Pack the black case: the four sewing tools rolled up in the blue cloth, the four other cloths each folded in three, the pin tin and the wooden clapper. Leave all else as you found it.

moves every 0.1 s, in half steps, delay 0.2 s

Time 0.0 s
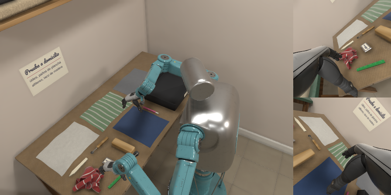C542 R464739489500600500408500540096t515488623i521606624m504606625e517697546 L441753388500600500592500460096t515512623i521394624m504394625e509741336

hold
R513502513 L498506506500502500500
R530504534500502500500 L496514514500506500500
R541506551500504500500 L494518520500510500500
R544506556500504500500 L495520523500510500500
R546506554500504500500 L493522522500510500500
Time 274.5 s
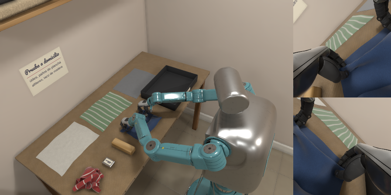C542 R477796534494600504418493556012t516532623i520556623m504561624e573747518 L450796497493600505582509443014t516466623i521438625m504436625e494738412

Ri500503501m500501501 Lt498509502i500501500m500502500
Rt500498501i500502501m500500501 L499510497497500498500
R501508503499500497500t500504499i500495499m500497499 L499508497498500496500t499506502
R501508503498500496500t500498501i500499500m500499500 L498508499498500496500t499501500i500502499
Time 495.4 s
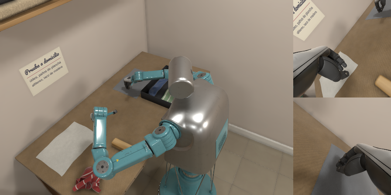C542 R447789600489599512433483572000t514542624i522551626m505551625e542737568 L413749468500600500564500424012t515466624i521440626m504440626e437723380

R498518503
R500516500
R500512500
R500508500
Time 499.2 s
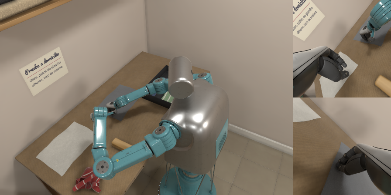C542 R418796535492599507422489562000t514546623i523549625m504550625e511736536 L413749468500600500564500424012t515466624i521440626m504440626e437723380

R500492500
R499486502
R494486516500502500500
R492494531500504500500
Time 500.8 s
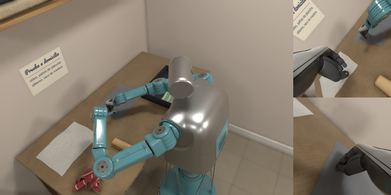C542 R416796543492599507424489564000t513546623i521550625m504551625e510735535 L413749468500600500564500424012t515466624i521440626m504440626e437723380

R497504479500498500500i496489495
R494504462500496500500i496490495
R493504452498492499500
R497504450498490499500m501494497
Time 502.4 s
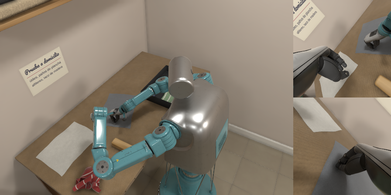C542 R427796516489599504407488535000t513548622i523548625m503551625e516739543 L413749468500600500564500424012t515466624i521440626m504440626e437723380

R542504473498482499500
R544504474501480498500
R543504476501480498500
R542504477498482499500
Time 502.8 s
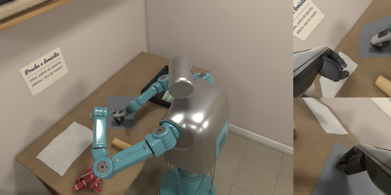C542 R435796510489599502403489521000t513548622i523548625m503551625e521740549 L413749468500600500564500424012t515466624i521440626m504440626e437723380

R543504478498482499500e519496522
R543504478499482497500
R544504481499482497500
R541504482499482497500
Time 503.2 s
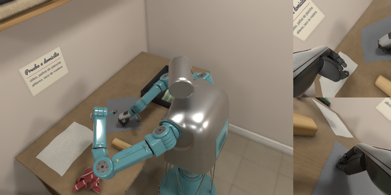C542 R444796505489599501401488508000t513548622i523548625m503551625e525740553 L413749468500600500564500424012t515466624i521440626m504440626e437723380

R527504489500488500500
hold
hold
R503504499499500497500
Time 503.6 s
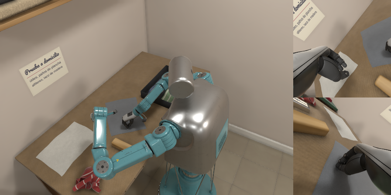C542 R450796502488599500401488498000t513548622i523548625m503551625e528740557 L413749468500600500564500424012t515466624i521440626m504440626e437723380

hold
hold
R519504493500494500500
R537504488500486500500
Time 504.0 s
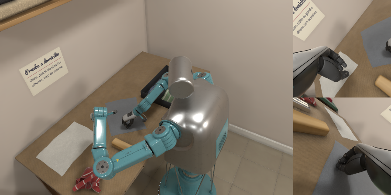C542 R450796502489599500401489498000t513548622i523548625m503551625e528740557 L413749468500600500564500424012t515466624i521440626m504440626e437723380

R546504485500482500500
R546504485499482497500
R544504484499482497500e517494518
R545504487501484498500e517492518
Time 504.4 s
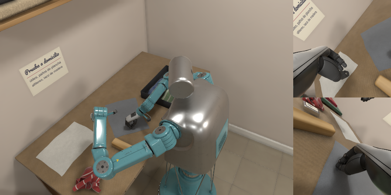C542 R457796499488599499401488489000t513548622i523548625m503551625e531740559 L413749468500600500564500424012t515466624i521440626m504440626e437723380

R547504488500484500500
R547504488498484499500
R547504488499482497500
R548504489501482498500
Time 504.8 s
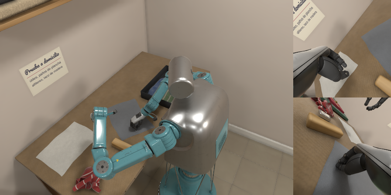C542 R466796496489599498403488477000t513548622i523548625m503551625e535739563 L413749468500600500564500424012t515466624i521440626m504440626e437723380

R547504490501484498500
R544504491499486497500
R529504495
R514504497498496499500
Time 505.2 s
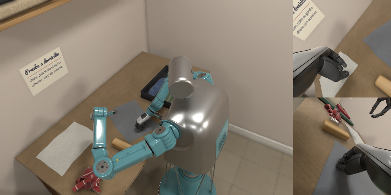C542 R475796494489599497407489466000t513548622i523548625m503551625e540739566 L413749468500600500564500424012t515466624i521440626m504440626e437723380

hold
hold
R502504501501500498500
R500504500
R499504502 B498499500
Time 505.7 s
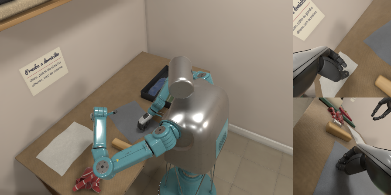C542 R478796493490599496408489463000t513548622i523548625m503551625e542738567 L413749468500600500564500424012t515466624i521440626m504440626e437723380

R496504502 B497499500
R495504504 B496499500
R491504506 B495500500
R490504508 B494500500
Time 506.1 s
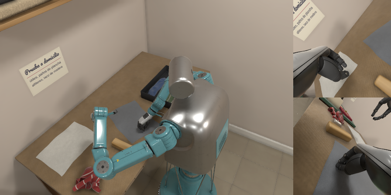C542 R478796494490599496408489463000t513548622i523548625m503551625e542738567 L414749468500600500564500424012t515466624i521440626m504440626e437723380

R488504507e493490500 B493499500
R486504507e492490502 B492498500
R484504509 B491498500
R483504511 B490499500
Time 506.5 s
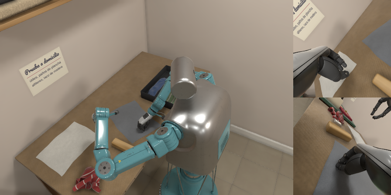C542 R478796493490599496408489463000t513548622i523548625m503551625e543737566 L416749466500600500564500424012t515466624i521440626m504440626e440723379

R481504511 B490499500
R481504511 B489498500
R478504512 B488498501
R477504513 B487498501
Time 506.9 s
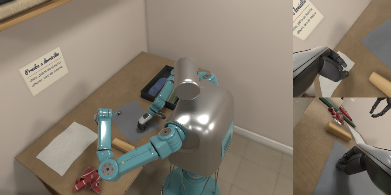C542 R478796493490599496408489463000t513548622i523548625m503551625e546735564 L420749464500600500564500424012t515466624i521440626m504440626e443723377

R474504514 B486498500
R474504514 B485498500
R474504514 B485498500
R474504514 B485498500
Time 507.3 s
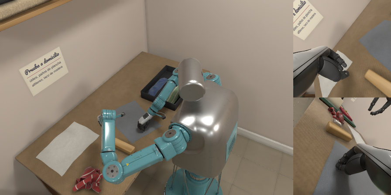C542 R478796493490599496408489463000t513548622i523548625m503551625e549734561 L425749462500600500565500424012t515466624i521440626m504440626e449723374

R471504514 B484498500
R470504516e484486494 B484498500
R470504516e484484494 B484498500
R470504516e484488494 B483497500
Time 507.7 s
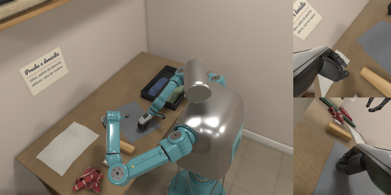C542 R478796493490599496408489463000t513548622i523548625m503551625e552732557 L431749459500600500565500424012t515466624i521440626m504440626e455723371

R470504516e486490493 B483497501
R470504516e484490492 B483498501
R468504515 B483498500
R468504515 B483498500
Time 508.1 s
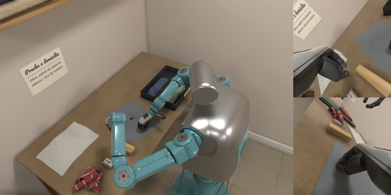C542 R478796493490599496408489463000t513548622i523548625m503551625e556729553 L438749455500600500565500424012t515466624i521440626m504440626e461723368

R471504514 B484497500
R471504514 B484497500
R471504514 B484498500
R471504514 B484498500
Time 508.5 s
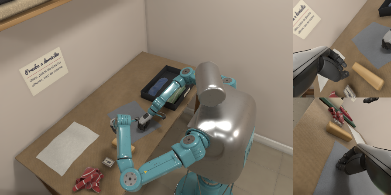C542 R478796493490599496408489463000t513548622i523548624m503551625e559727547 L444749452500600500565500424012t515466624i521440626m504440626e468723364

R471504514 B485498500
R474504514 B485498500
R474504514 B486498501
R475504512e483490486 B487498501
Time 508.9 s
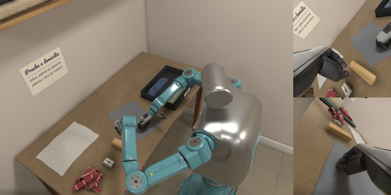C542 R478796493490599496408489463000t513548622i523548624m503551625e562725542 L450749449500600500565500424012t515466624i521440626m504440626e474723361

R476504511 B487498500
R478504512 B488498500
R479504510 B489498500
R481504511 B489499500
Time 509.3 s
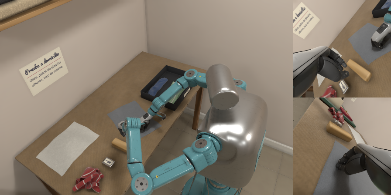C542 R478796493490599496408489463000t513548622i523548624m503551624e563723536 L456749446500600500565500424012t515466624i521440626m504440626e480723358

R482504509 B490499500
R484504509 B491499500
R486504507 B492499500
R488504507 B494499500
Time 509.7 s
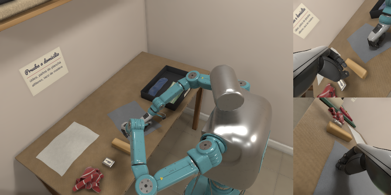C542 R478796493490599496408489463000t513548622i523548624m503551625e566724532 L460749444500600500565500424012t515466624i521440626m504440626e484723356

R489504505 B495499500
R492504504 B495499500
R495504504 B496499500
R496504502
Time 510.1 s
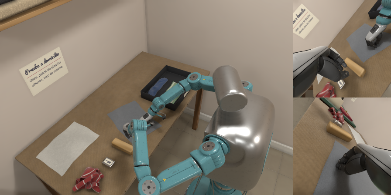C542 R478796493490599496408489463000t513548622i523548624m503550624e567725529 L463749442500600500565500424012t515466624i521440626m504440626e487723355

B499500500
hold
hold
hold
